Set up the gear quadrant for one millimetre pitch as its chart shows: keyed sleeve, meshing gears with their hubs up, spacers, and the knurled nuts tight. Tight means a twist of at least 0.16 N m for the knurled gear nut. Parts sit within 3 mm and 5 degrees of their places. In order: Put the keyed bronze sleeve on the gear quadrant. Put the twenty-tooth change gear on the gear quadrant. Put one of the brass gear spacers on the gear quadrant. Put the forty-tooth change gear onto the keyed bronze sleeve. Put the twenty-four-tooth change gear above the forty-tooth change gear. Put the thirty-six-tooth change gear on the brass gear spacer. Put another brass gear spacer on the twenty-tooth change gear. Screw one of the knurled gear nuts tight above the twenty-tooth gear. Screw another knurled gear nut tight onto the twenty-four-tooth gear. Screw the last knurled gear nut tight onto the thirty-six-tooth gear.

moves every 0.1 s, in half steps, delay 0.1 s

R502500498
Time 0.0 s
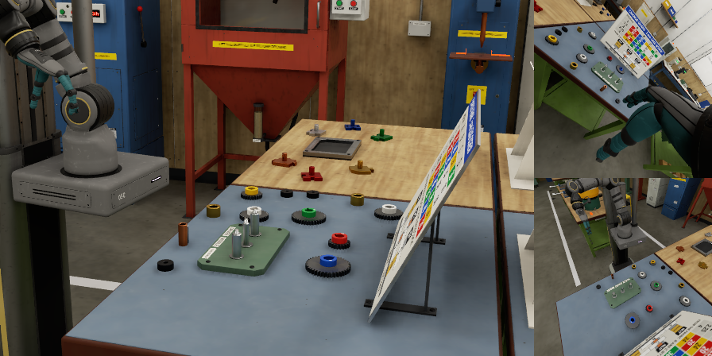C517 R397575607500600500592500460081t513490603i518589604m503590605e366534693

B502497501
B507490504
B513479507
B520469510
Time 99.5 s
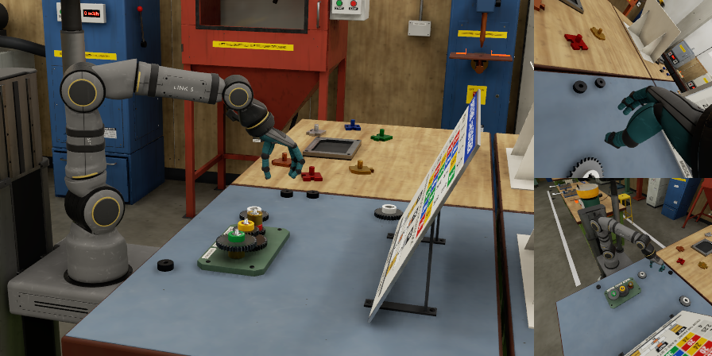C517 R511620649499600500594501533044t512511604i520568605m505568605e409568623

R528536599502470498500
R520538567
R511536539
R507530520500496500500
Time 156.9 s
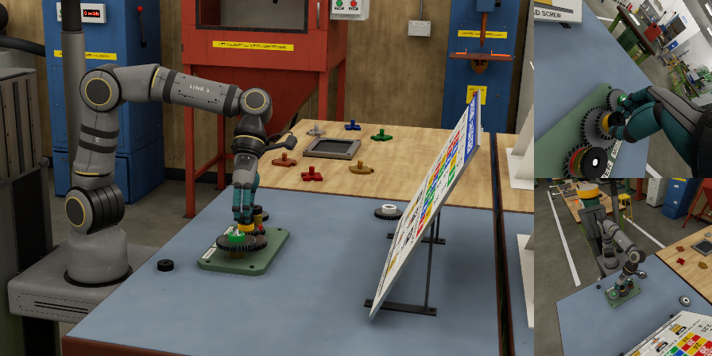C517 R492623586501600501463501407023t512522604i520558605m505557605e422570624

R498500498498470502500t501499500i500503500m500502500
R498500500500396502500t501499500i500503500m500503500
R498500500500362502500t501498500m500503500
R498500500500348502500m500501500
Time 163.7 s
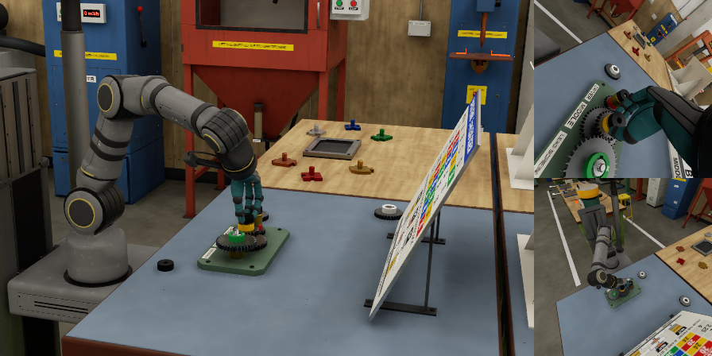C517 R492623586499600499554502584023t512521604i520557605m505557605e430572618

R500500500500656498500t502517495i499492498m500493498
R500500500500654498500t502522492i498489497m500491497
R500500500500652498500t503525491i498487497m500489496
R502500500499650496500t504525490i498487496m500488495
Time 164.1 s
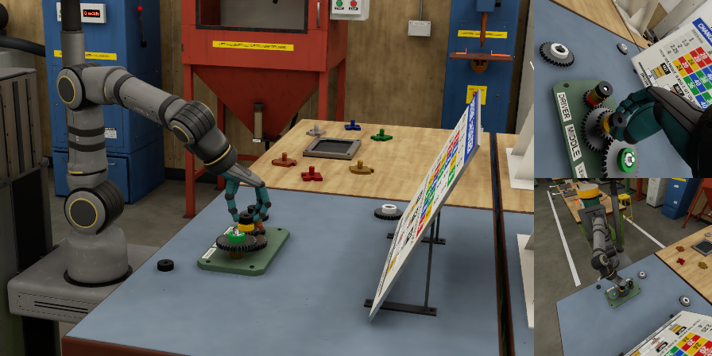C517 R492623586497600500599503515022t512523604i520557605m505557605e408568625

R502498498496646497500t504524491
R502498498494646497500t504523492m500488496
R502500498496646499500t503521492i498487496
R502500498496650499500t503519494i498489497m500490497
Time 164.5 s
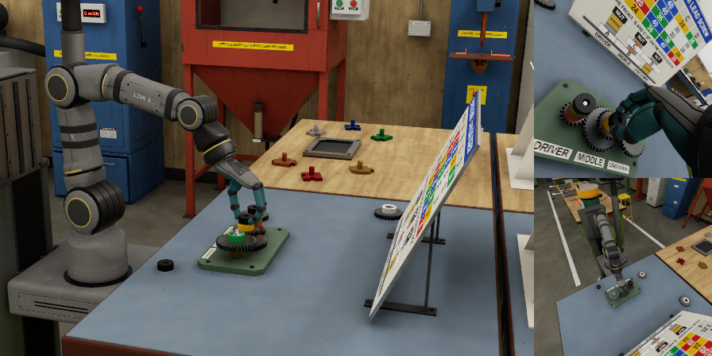C517 R492623586498600501579502439022t512523604i520558605m505558605e400569633

R503500496496654499500t503517494
R501500496494658499500t502516495i499490497m501491497
R501500496494658501500
R501498496494660501500t501509498i499494499m500495499
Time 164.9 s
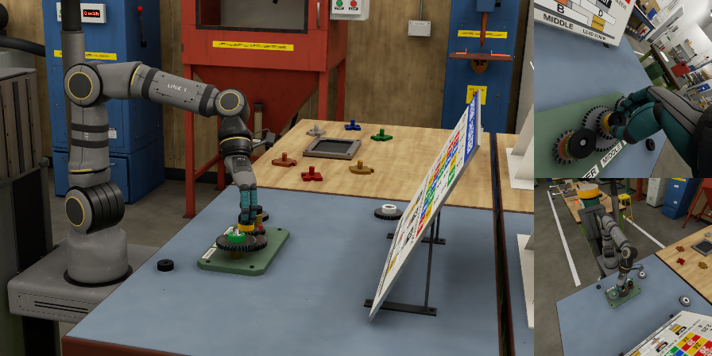C517 R492623586500600502507502400022t512523604i520558605m505558605e410568633

R500498498496660501500t500501500i499500500m499500500
R500500498497616504500t501500500i499501500m499501500
R498500498497524504500t501499500i500502500m500502500
R498500498500436502500t501499500i500502500m500502500
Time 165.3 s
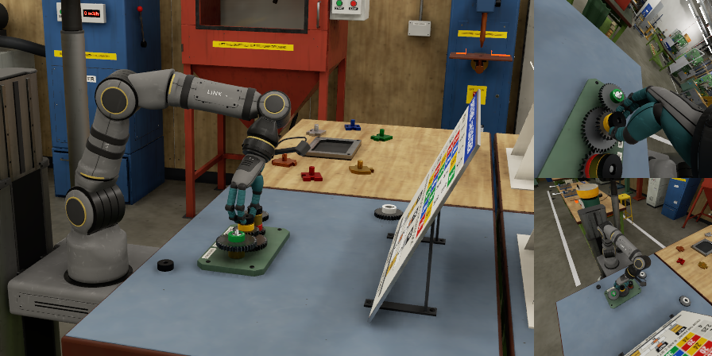C517 R492623586501600500437501422026t512521604i520559605m505559605e428571620

R498500500500380502500t501498500i500503500m500503500
R498500500500354502500
R498500500500346502500t500498499i499500500m500501500
R498498500500344500500i500499500
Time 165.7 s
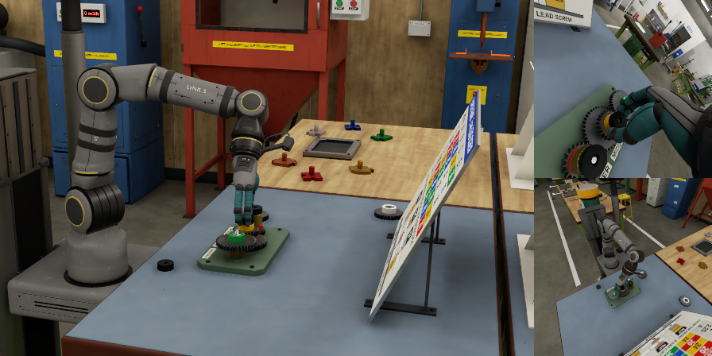C517 R492623586500600501492501400031t513519604i520562605m505562605e418569627

R498496498498344500500t500498500i500499500
R501494496498348498500
R501494496499350496500
R501496494499354496500
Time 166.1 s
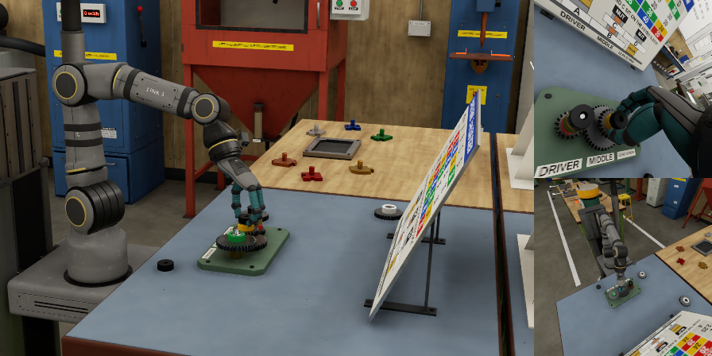C517 R492624586497600501570503428032t513517604i520561605m505562605e403569636

R501496494501354496500
R503498494501352496500
R505498497501346496500
R505496497501342494500
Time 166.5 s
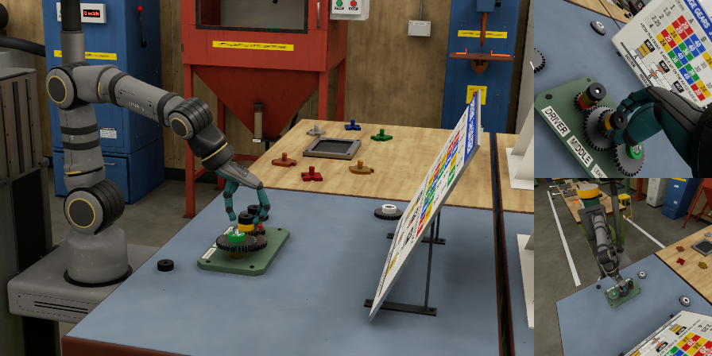C517 R491624586497600500600503500032t513517604i520561605m505562605e402569629

R505496497503340494500
R504496499503340496500t500502500i500498500m501497500
R504498499504340499500t500504500i500496500m501495500
R502500500504356499500i500496500
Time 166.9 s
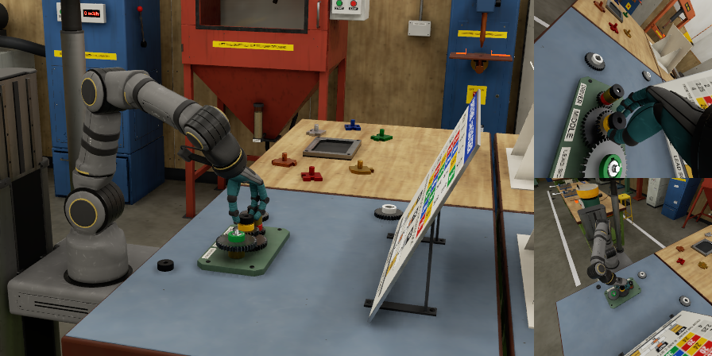C517 R492623586499600498565502576030t513518604i520560605m505560605e421570621

R500500500504438501500t500504500i500496500m500496500
R500500500504530501500t500505500i500498500m500497499
R498500500502604500500t502522494i499490498m499490496
R498500500500638500500t504535484i498483494m499483492
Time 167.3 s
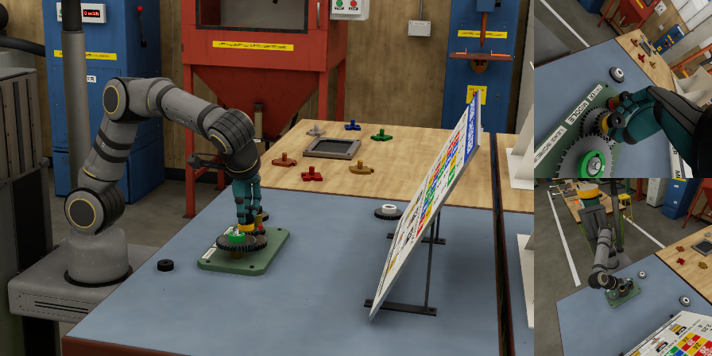C517 R492623586499600499541501591025t512520604i520557605m506557605e433573617

R498500500500652500500t505534484
R500500500500656498500t505531486m499483493
R500500500500656498500t505527489i497486495m499484494
R500500500499652496500t505522493i498488497m500487496
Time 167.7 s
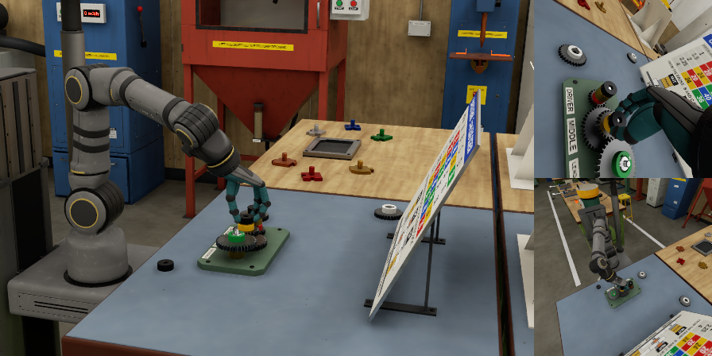C517 R492623586498600499595503531021t511523604i521556605m504556605e413568624

R502498500499648496500t504516495i498491498m501490497
R502498500497646495500t503512497i499492498m501492498
R502500500496646497500t502509498i498493498m500493498
R502500500496648499500t502507499i498494499m500494498
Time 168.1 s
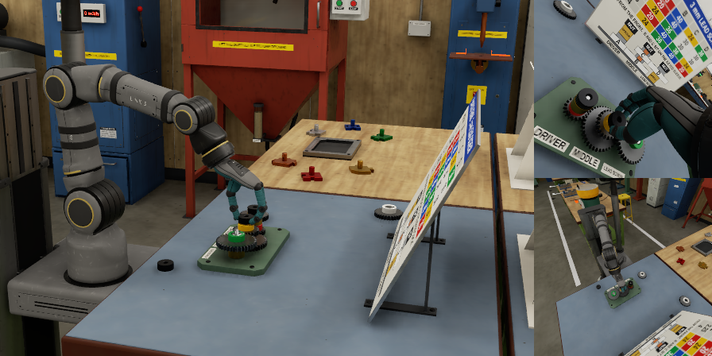C517 R492623586498600501588502452023t512522604i521557605m505557606e400569631

R502500500496652499500t502506499i499495499
R502500498494656499500t502508499i499493499m500493498
R502500498494658499500t502510498i499492498m500492498
R502500498494658499500t502511497
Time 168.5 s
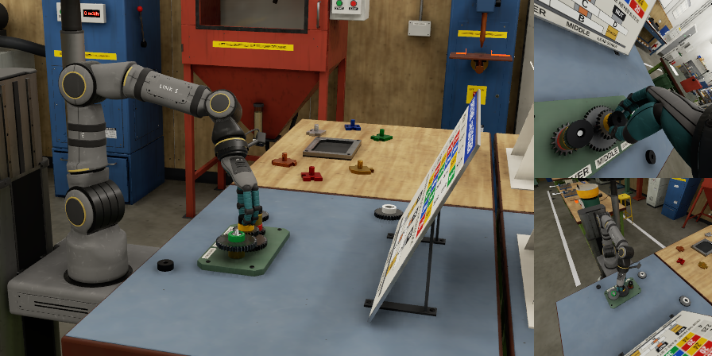C517 R492623586499600502525502403023t512522604i521558606m505557605e407568634

R502500498496660501500t501506499i499496499m500496499
R502500498496658501500t500500499i500501500m500501500
R500500498495600503500t500499500i500502500m500502500
R500500500497506504500t501499500i500503500m500502500
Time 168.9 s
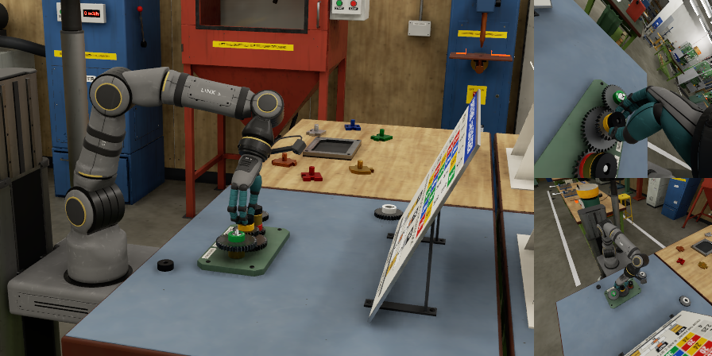C517 R492623586501600501443501418025t512520604i521558605m505558606e425570622

R498500500500422502500t501498500i500503500m500502500
R498500500500372500500t501497500i500504500m500503500
R498500500500352500500
R500498500500344502500
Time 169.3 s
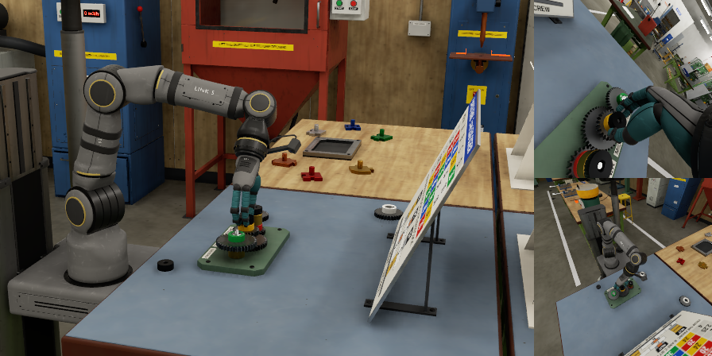C517 R492624586500600501476501403031t513518604i521562605m505561606e422569625

R498498500498344500500
R500496498498346498500i500499500
R500494498499350496500
R501494496499352496500m500500499
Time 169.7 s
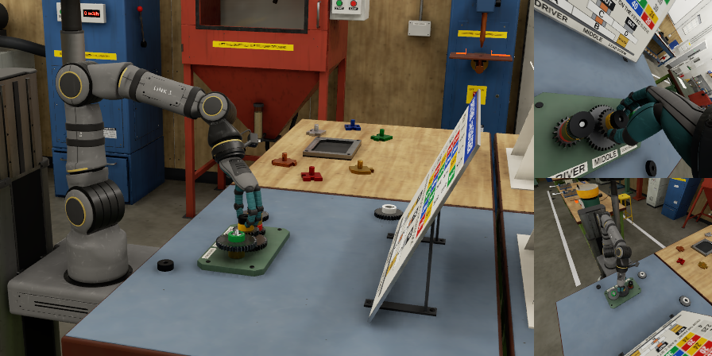C517 R492624586498600501557502418033t513517604i521562605m505562606e405569636

R501496494499354496500
R501496494501354496500
R503498494501352496500
R505498497503346496500
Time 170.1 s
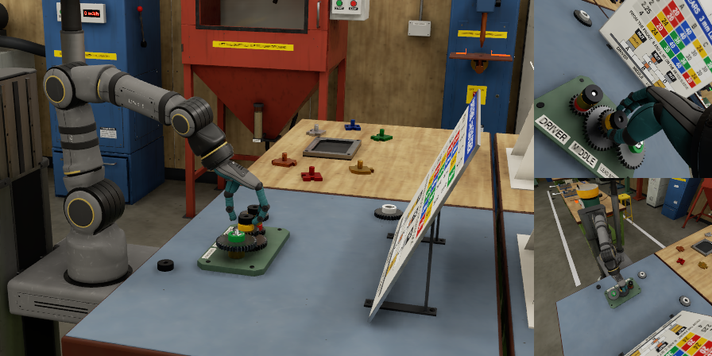C517 R491624586497600500599503484033t513517604i521562605m505562605e400569631

R507496497503342496500
R506496499503342494500
R504496499503340496500t500504500i499496500m500497500
R502498498504340499500t500505500i499495500m500496500
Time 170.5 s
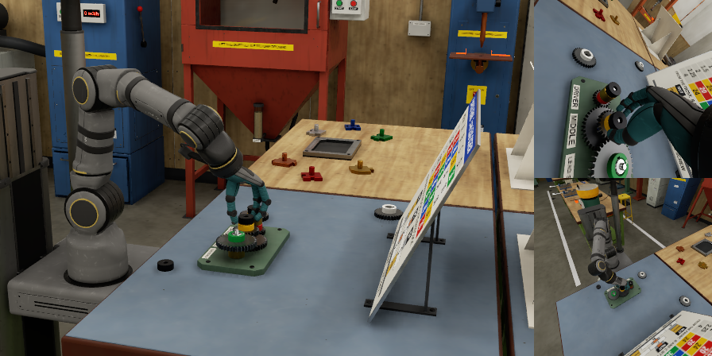C517 R492623586498600498577502564033t513517604i521562605m505562605e416569623

R502500498504354501500i500495500m500496500
R500502500506398501500i500498500
Rt501517495i499491497m500493497
Rt503531487i498484494m500487494
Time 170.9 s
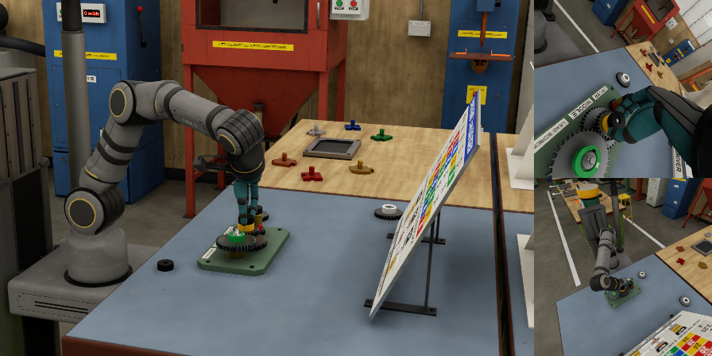C517 R492623586500600499516501599026t513520605i520558606m505558605e436575616

R500500500t503528489i498486495m500489495
Rt502525491i498487496m500490497
Rt503527490i498486496m499488496
R500498500500514500500t503528489i498485496
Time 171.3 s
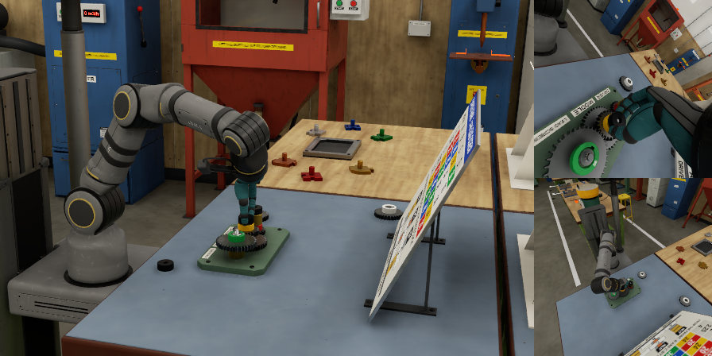C517 R492623585500600500511500599022t513522604i520557605m505557604e438576615

R500500500498556500500t502525490i498487496m500490496
R500500500498602500500t502519494i498490498m501493498
R500500500500636500500t501511497i499494498m501497499
R500500500500650500500t501510498i499494499
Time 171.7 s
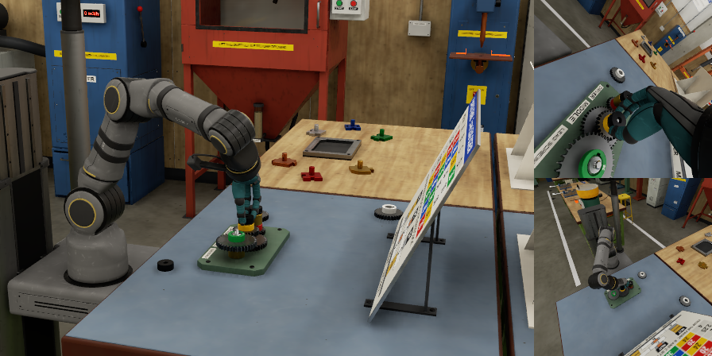C517 R492623585499600499543501590022t513522604i520557605m505556604e433574617

R500500500500656498500m500497499
R500500500500656498500t501512497
R500500500500654498500t502513497i499493498m500496499
R500500500498652498500t503513497m500495499
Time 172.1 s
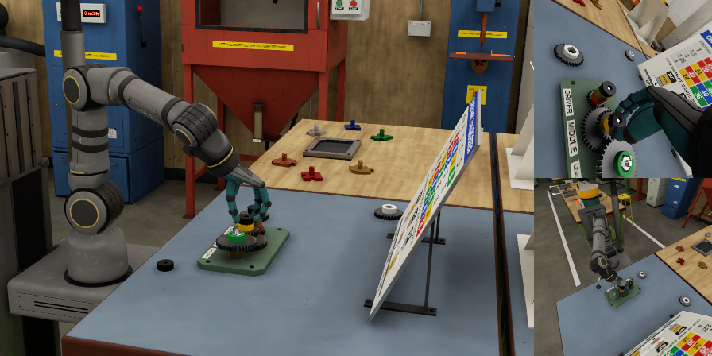C517 R492623586498600500596502527023t511522604i520557606m506558605e411568624

R500500498496648497500t504515496i498491498m499493498
R502500500494646497500t504517495i498490497m499492497e482504562
R502500500494646497500i498489497m500491497
R502500498494648497500
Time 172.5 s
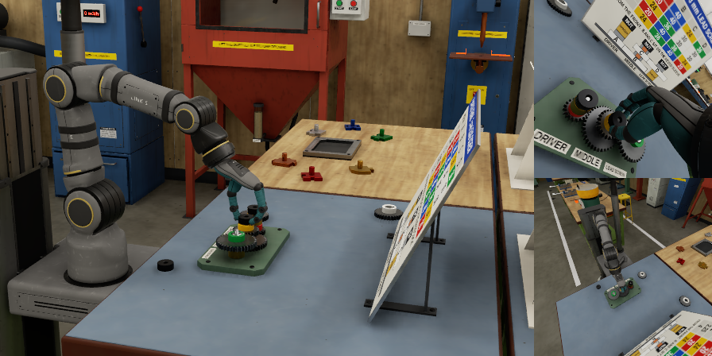C517 R492623586498600501586502448023t513523604i520558605m505558604e400569632

R502500498496652499500
R502500498496656499500
R503500496494658499500
R501498496494658501500t502514496i498490498m499493498
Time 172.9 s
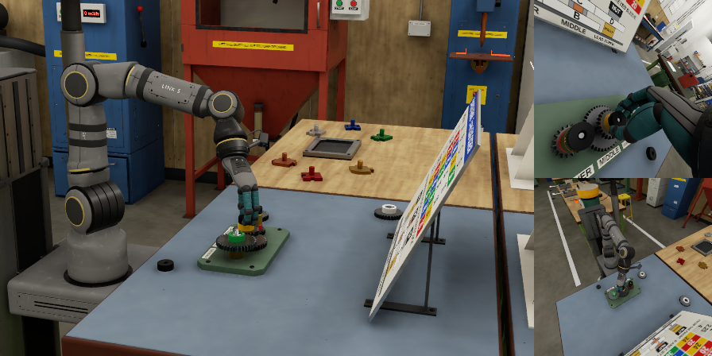C517 R492624586499600502520502402023t513523604i521558605m506558605e408568634

R501498496496658501500t501506498i499496499m500497499
R500500498496652501500t499500500i500501500m500501500
R500500498497582504500t500499500
R498500498497488504500t501499500i500502500m500502500
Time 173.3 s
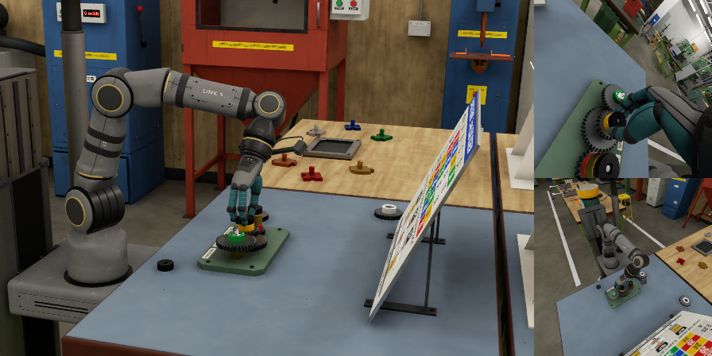C517 R492623586501600500441501419025t512521604i521559606m505559605e426571621

R498500500500408502500t501499500i500503500m500502500
R498500500500366502500t501498500i500503500m500503500
R498500500500350502500
R498498500500344502500m501500500
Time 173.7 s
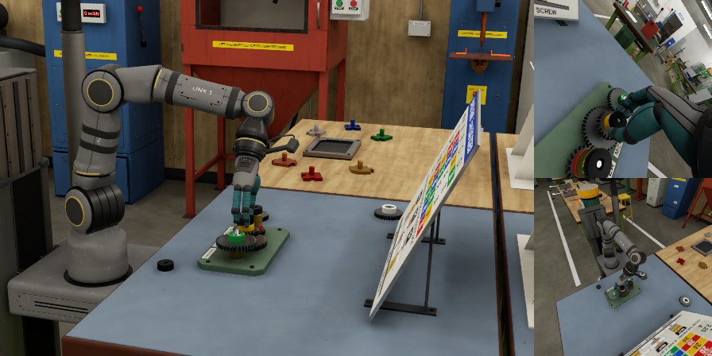C517 R492624586500600501480501402030t513519604i521561606m505561605e421569625

R498498498500344500500t500499500m500499500
R498496498498346498500t500499500m500499500
R501494496499350496500t500499500m499500500
R501494496499354496500t500499500
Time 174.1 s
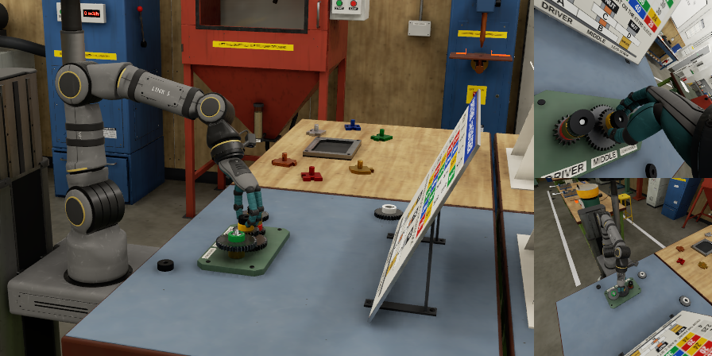C517 R492624586498600501561503420031t513518604i521562606m506562605e405569636

R501496494499354496500
R503498494501354496500
R503498494501350496500
R505498497503346496500m501500500
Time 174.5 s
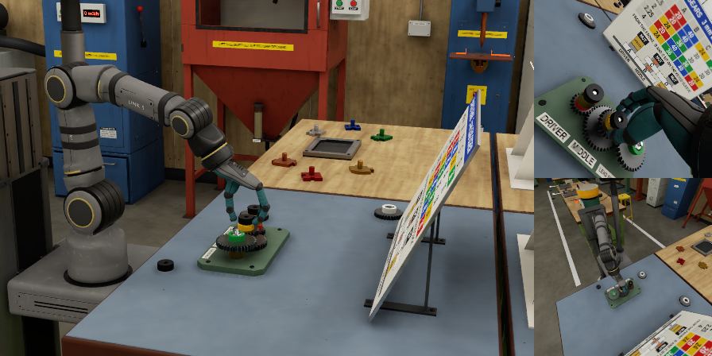C517 R491624586497600500599503488032t512517604i521562606m505562605e401569630

R505496497503342496500i499500500
R504496499503340496500
R504496499503340496500t500505500i499494500m500496500
R502498500504340499500i500494500
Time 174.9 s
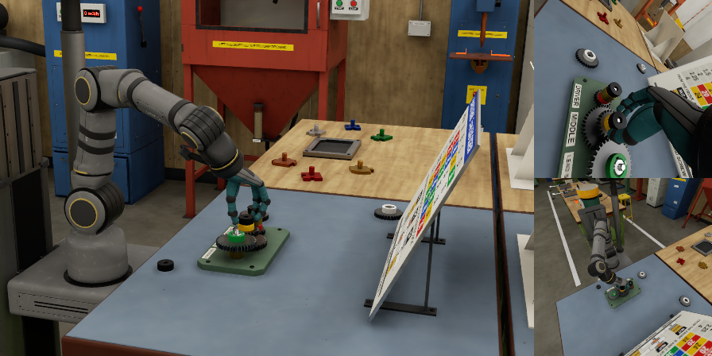C517 R492624585499600498574502567032t512517604i520562606m506562605e418569623

R502500500504362501500m500496500
R500502500506408501500t500504499i500497499
Rt502520494i499490497m499492497
Rt503532486i498484494m499486494
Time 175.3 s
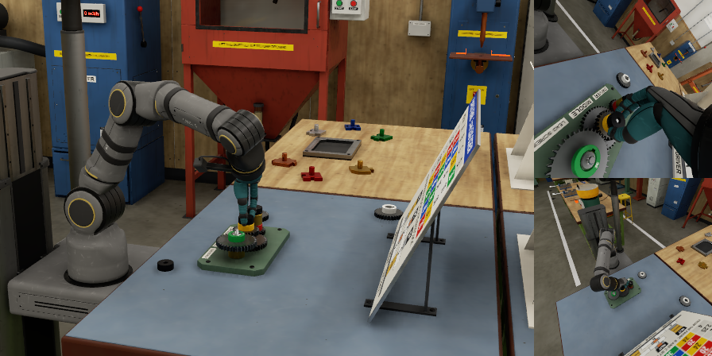C517 R492623586500600499515501599025t513520604i520558605m506558605e436575615

Rt503533486i498484494m499486494
R500500500500498502500i498484495
Rt502529488m500487495
Rt502526490i497487496m500489496
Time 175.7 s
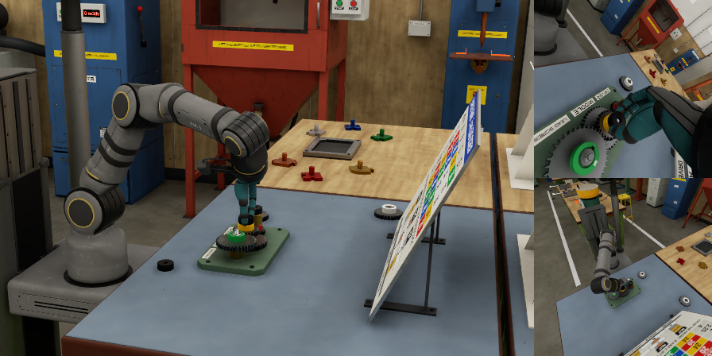C517 R492623585500600500511500599022t513523604i521556605m505557604e438576614

R500500502500514500500t504533485i496482494m500485494
R500500500500542500500t504535483m499484493
R500500500500574500500i497482493
R500500500500600500500
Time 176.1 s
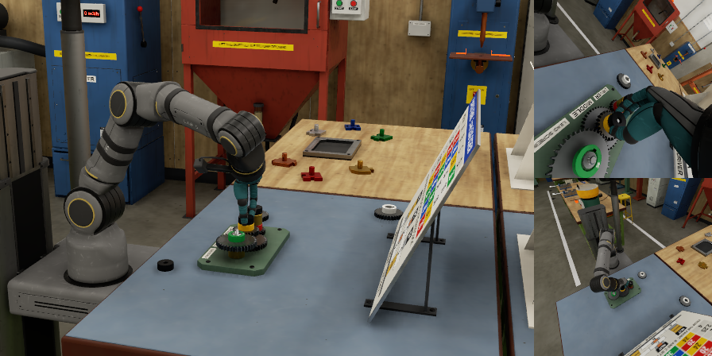C517 R492624585499600500523500597022t512523604i520556605m505557604e436575615

R502500500500616500500
R502500500500624500500t505534484i498482494m501485494
R502500500500624498500
R502500500500620498500t504532485i498483494
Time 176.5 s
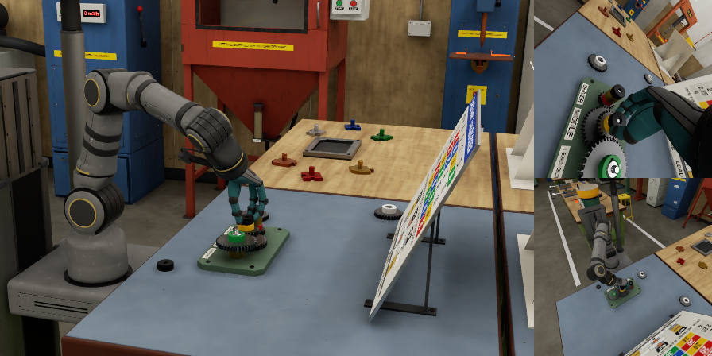C517 R492624586499600499575501566022t512523604i519556605m505557604e423570621

R502500500500612498500t504532486m500486494
R502500498500600498500t505530487i498484495
R502500498498592498500t506529488i498485495m499487495
R503500496498586500500t508527490i498487496m499487495
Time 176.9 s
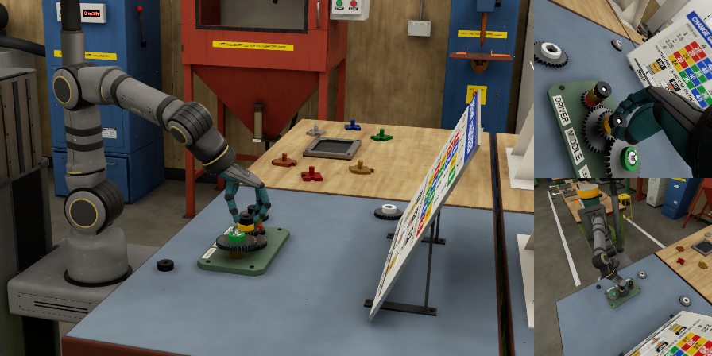C517 R492624586499600500599501511021t508523604i520555605m506558605e406568626

R503500496498584500500t509526490
R501500496500584500500
R501498496498576498500t511525490
R500500498500484500500t513525491
